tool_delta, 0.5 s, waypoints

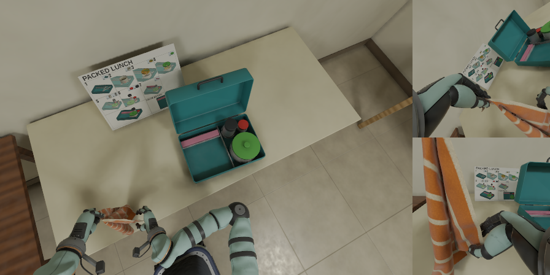R -221 917 -32, -67 75 0, 1 1 100, 28, tips 13 19 104, 17 59 105, 4 60 105. L -297 726 -19, 0 98 18, 3 18 -98, 0, tips 12 -36 106, 21 -41 105, 4 -39 106. Base. Camera 1823, 5 95 32, 100 -5 0

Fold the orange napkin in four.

R503497501500500500484t500506500i500489500m500492500 L500500500500500500501t502484495i496511495m500505497 B500500500
